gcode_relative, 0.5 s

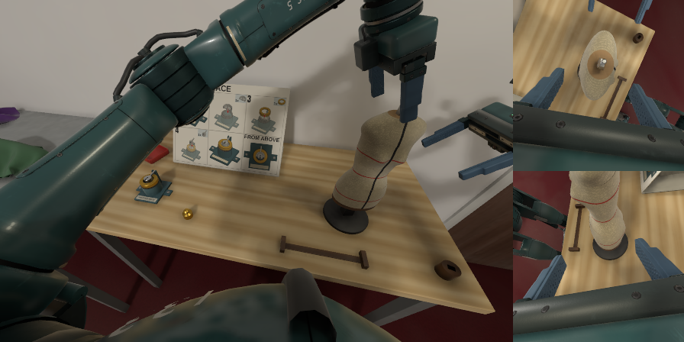R 493 -312 241, -17 75 -64, 98 21 -1, 97. L 476 -151 352, 9 -43 -90, -98 -20 -1, 92. Base. Head 11 43. Camera 110 16 485, 72 14 -68, 20 -98 0

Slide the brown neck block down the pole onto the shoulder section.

T1 G91 G1 X1.2 Y0.7 Z6.0 A-0.1 B0.5 C-1.5 S65.2
T2 G91 G1 X-3.2 Y5.5 Z3.0
